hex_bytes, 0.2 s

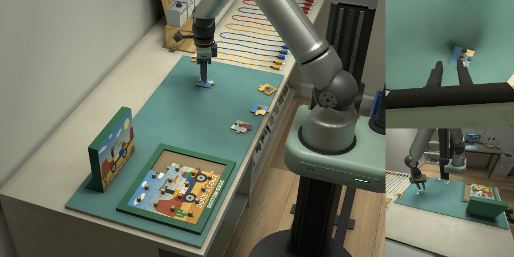R 29 1044 1638, 0 100 -1, -2 1 100, 27. Camera 1115, -1 62 79, 100 1 0

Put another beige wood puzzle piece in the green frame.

7CC91183D8027FC8C2C01
